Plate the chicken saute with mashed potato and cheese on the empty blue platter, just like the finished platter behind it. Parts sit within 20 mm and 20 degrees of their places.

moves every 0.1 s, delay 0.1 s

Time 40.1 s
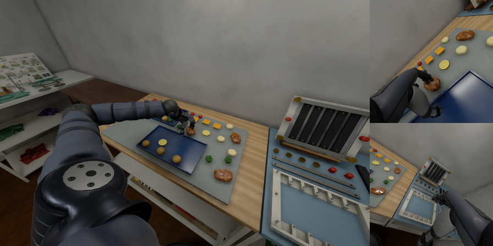C540 R575549257500600500565500576096t515488623i521606624m504606625r487607622l472604602e620520188 L508623382500600499438500421066t515494624i524413625m507413625r490460566l479461559e419568338

L546504514
L543504513
L535504511500501500500
L526503508
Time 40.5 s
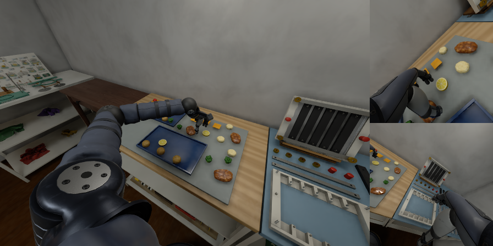C540 R575549257500600500565500576096t515488623i521606624m504606625r487607622l472604602e620520188 L525624388500600499437499422066t515494624i524413625m507413625r490460566l479461559e433574344

L514502504
hold
L499500500501500499500
hold
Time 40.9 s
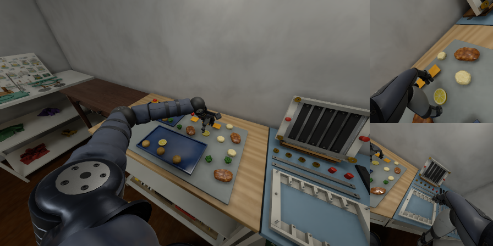C540 R575549257500600500565500576096t515488623i521606624m504606625r487607622l472604602e620520188 L532625390500600499437499423066t515494624i524413625m507413625r490460566l479461559e440576346

hold
L500508500t500495500i500504500m500504500
L500517500i500505500m500505500
L500521500t500495500i500505500m500505500
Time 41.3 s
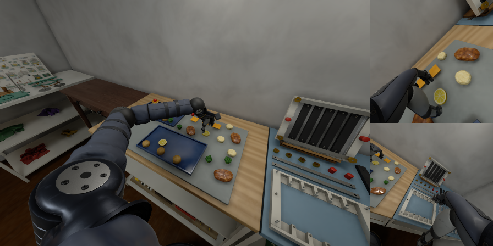C540 R575549257500600500565500576096t515488623i521606624m504606625r487607622l472604602e620520188 L532627390500600500436500423061t515491624i524415625m507415625r490460566l479461559e440577346

L500520500t500495500i500505500m500505500
L500516500i500505500m500505500
L500510500t500496500i500505500m500505500
Lt500496500i500505500m500505500
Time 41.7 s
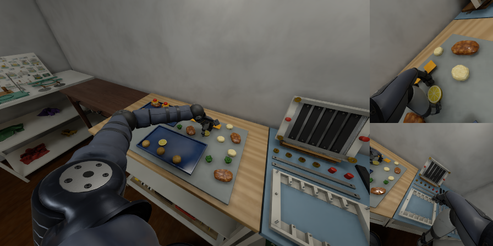C540 R575549257500600500565500576096t515488623i521606624m504606625r487607622l472604602e620520188 L532635390500600500436500423050t515486624i524421625m507421625r490460566l479461559e440579345

Li500505500m500505500
Lt500496500i500505500m500505500
Lt500495500i500505500m500505500
Lt499500500i500505500m499500500
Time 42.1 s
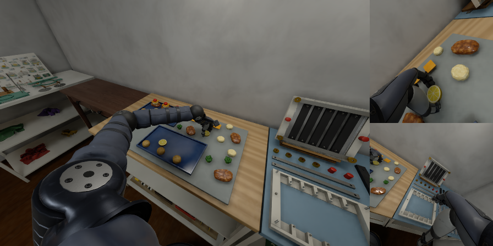C540 R575549257500600500565500576096t515488623i521606624m504606625r487607622l472604602e620520188 L532635390500600500437500423043t515485625i524427626m507427625r490460566l479461559e440580345

Lt500499500i500501500m500501500
L499502499t500495499i500502499m500502499r500500499l500500499
L499496499r500500497l500500498
L498488498t500494500l500500497
L492479494m500502500r500500497
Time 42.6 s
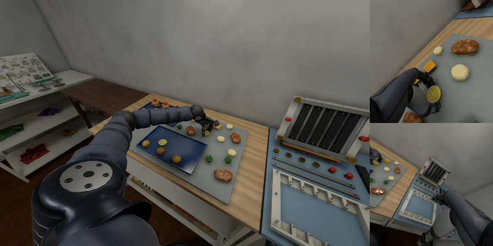C540 R575549257500600500565500576096t515488623i521606624m504606625r487607622l472604602e620520188 L532634390500600500437500423041t515484624i524428625m506428625r490460564l478461558e440579345

L484475487
L473479478e470482494
L465487471t501496499i499503500m500503499r500499499l501499499e462483489
L461494468e458485484
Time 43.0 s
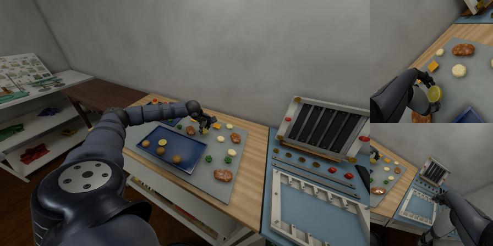C540 R575549257500600500565500576096t515488623i521606624m504606625r487607622l472604602e620520188 L524625383500600500437501423041t515483625i524428625m506427625r490460562l478461556e427573342

L460499468
L461501468
L461503467
L462504468
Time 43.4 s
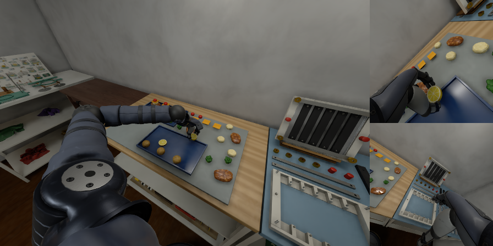C540 R575549257500600500565500576096t515488623i521606624m504606625r487607622l472604602e620520188 L507625369500600501437501423040t516484624i523429625m506428625r490459561l479460555e410566333

L465505471
L471505477
L479505483
L489503490
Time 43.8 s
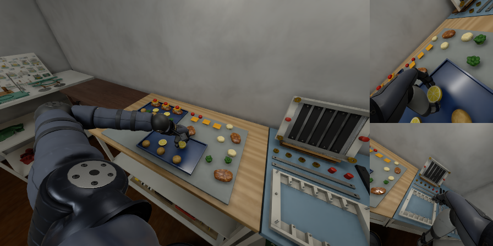C540 R575549257500600500565500576096t515488623i521606624m504606625r487607622l472604602e620520188 L493626358500600500436501423040t516484624i523429625m506428625r490459561l479460555e400557324

hold
hold
hold
L500509501
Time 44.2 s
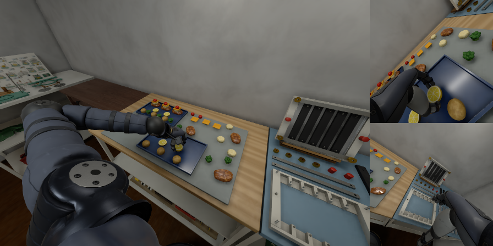C540 R575549257500600500565500576096t515488623i521606624m504606625r487607622l472604602e620520188 L492627356500600500436500423040t516484624i523429625m506428625r490459561l479460555e399557323

L500517500
L500517500
L500511500
L499505500
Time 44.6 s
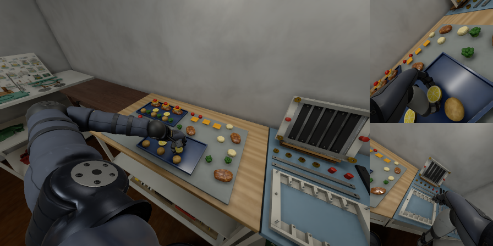C540 R575549257500600500565500576096t515488623i521606624m504606625r487607622l472604602e620520188 L492633356500600500436500423040t516484624i523429625m506428625r490459561l479460555e400558324

hold
L500501500500500501500t499495500i500502500m500502500
hold
hold
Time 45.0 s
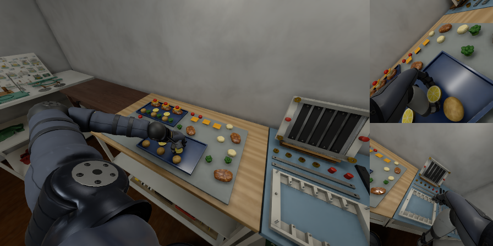C540 R575549257500600500565500576096t515488623i521606624m504606625r487607622l472604602e620520188 L492633356500600500436500423040t515484624i523429625m506428625r490459561l479460555e400559325

L500501500500499500500t500496500i500501500m500501500
L500501500500497500500t500499500
Lt500501500i500499500m500499500
L500500500t500502500i500498500m500498500
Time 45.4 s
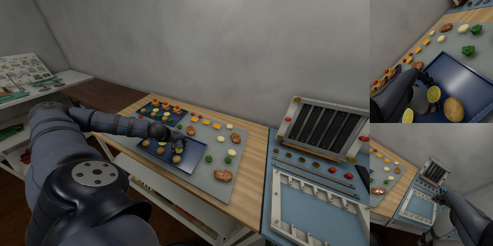C540 R575549257500600500565500576096t515488623i521606624m504606625r487607622l472604602e620520188 L492633356500600500438500421041t514484625i524429626m506428626r490459561l479460555e401559325

L500498500t501503500i500496500m500496500
L500495500t501504500i500495500m500495500
L500489501i500492500m500493500r500500502l500500502
L500483505t500501500i500494500m500495500
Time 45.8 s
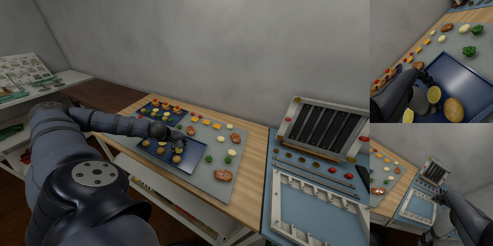C540 R575549257500600500565500576096t515488623i521606624m504606625r487607622l472604602e620520188 L492632356500600500438500421050t515488625i524424626m506423625r490459561l479460555e400558324

L500480517500498500500t500499500r500501503
L500481530500495500500r500500502l500500502
L500485542500493500500r500500502
L500490549500493500500l500501501
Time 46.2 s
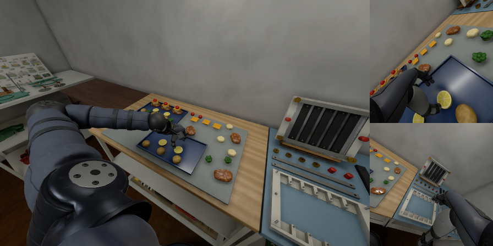C540 R575549257500600500565500576096t515488623i521606624m504606625r487607622l472604602e620520188 L492624365500600500442500418054t515488625i524419626m506419626r490460565l479460558e401559326

L500494552500493500500r500500501l500501501
L499496552500492500500
L499498551500492500500
L499499547501493500500
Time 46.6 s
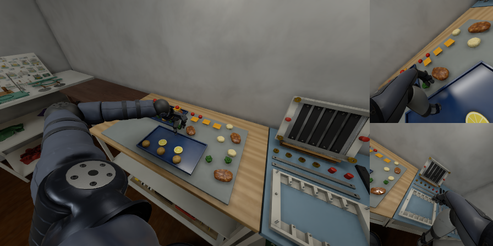C540 R575549257500600500565500576096t515488623i521606624m504606625r487607622l472604602e620520188 L491622387500600499452499412053t515488625i524419626m506419626r490460566l478461559e408564332

L500502537501494500500e515507511
L500504526501496500500e513504509
L500503514
hold
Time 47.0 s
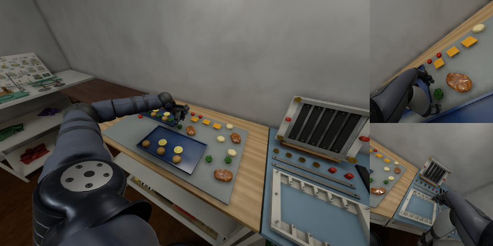C540 R575549257500600500565500576096t515488623i521606624m504606625r487607622l472604602e620520188 L491623402500600499458499409053t515488625i524419626m506419626r490460566l478461559e414566335

hold
L500500499
L500502500500499500500t500496500i500504500m500505500
L500507500500496500500t500495500i500505500
